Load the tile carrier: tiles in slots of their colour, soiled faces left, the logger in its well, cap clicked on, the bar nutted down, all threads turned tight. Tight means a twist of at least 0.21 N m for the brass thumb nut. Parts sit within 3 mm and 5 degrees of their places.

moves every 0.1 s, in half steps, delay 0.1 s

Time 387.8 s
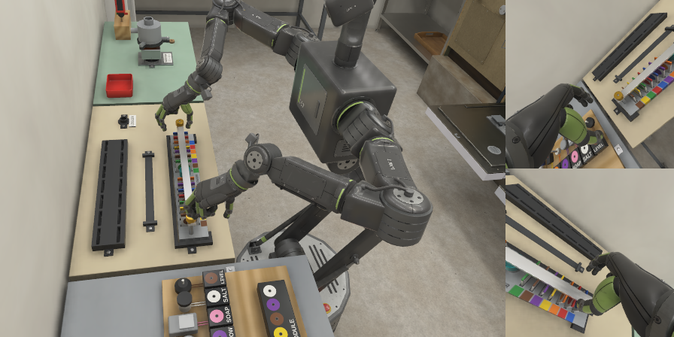C542 R457706516499600501402499479060t515509624i524584625m506584625r490541566l478539560e489638596 L493692413500600500600500503060t515491625i523415626m506416625r490460566l478461559e581636371

R510538461
R505530487
R504514503
R503504505
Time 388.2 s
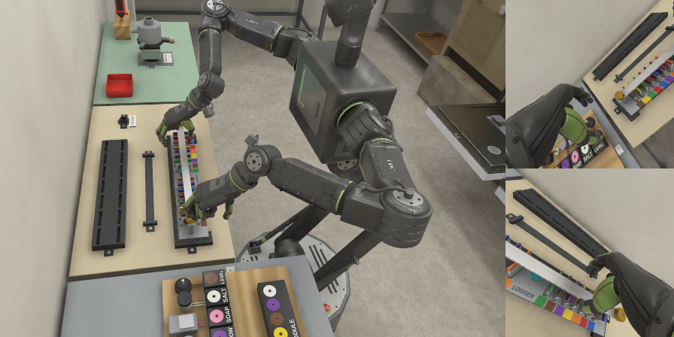C542 R459712505499600501402500480060t515509624i524584625m506584625r490541566l478539560e482640584 L493692413500600500600500503060t515491625i523415626m506416625r490460566l478461559e581635371

R502504502
hold
hold
hold
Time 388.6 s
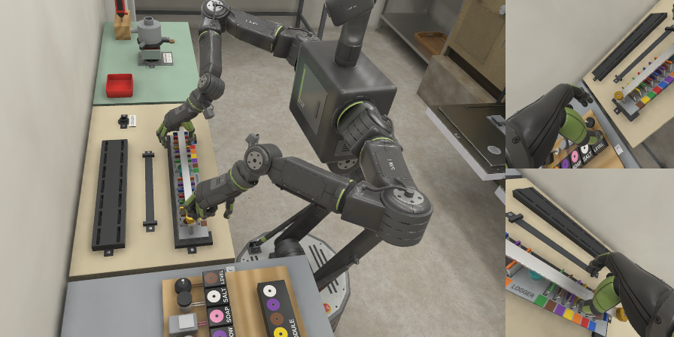C542 R459713505499600501402499480060t515509624i524584625m506584625r490541566l478539560e482640584 L493692413500600500600500503060t515491625i523415626m506416625r490460566l478461559e581635371

hold
R502504502
R502512502
R502516502
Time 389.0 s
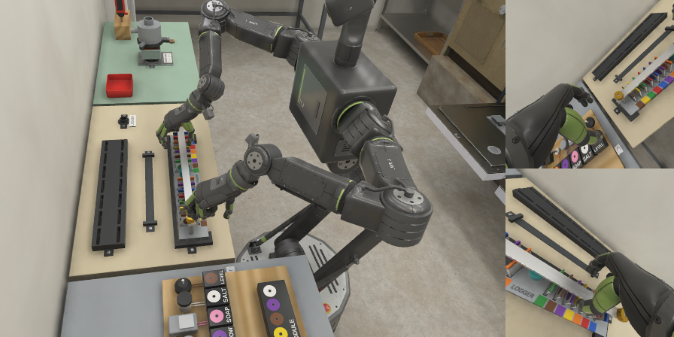C542 R459714505499600501402499479060t515509624i524584625m506584625r490541566l478539560e482641584 L493692413500600500600500503060t515491625i523415626m506416625r490460566l478461559e581635371

R502514502
R501508504
R501502504
R501500504
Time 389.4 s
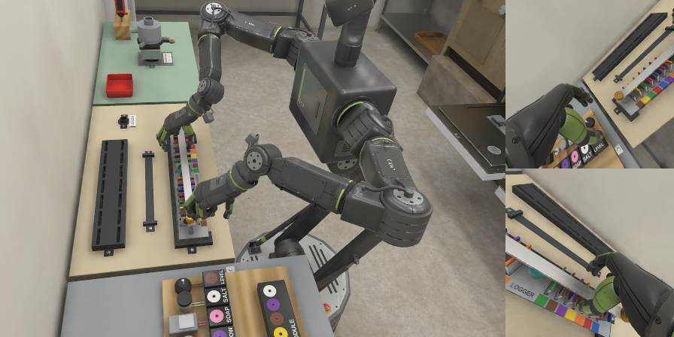C542 R459717505499600501402499480060t515509624i524584625m506584625r490541566l478539560e482643583 L493692413500600500600500503060t515491625i523415626m506416625r490460566l478461559e581635371

R501502504
R501502506
hold
R501500504
